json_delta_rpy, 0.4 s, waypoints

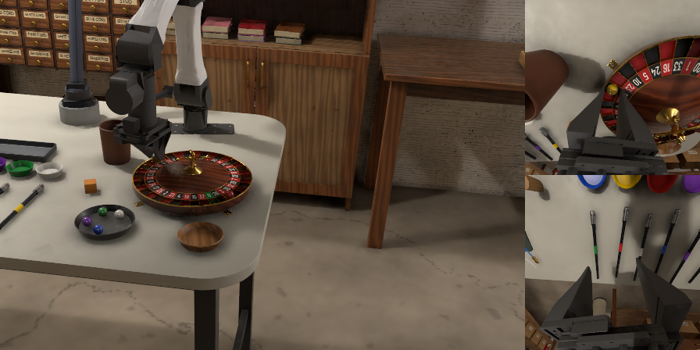R 399 -299 127, -2 -3 -100, -6 100 -3, 75. L 298 220 42, 0 0 -100, 48 88 0, 26. Camera 1506 332 621, -88 9 -46, 8 100 4

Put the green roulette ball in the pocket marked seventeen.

{"right": {"position": {"x": 0.0, "y": 0.2, "z": 0.0}}, "left": {"position": {"x": 12.2, "y": -4.9, "z": 31.8}, "rotation": {"roll": -0.2, "pitch": -0.5, "yaw": 0.5}}}
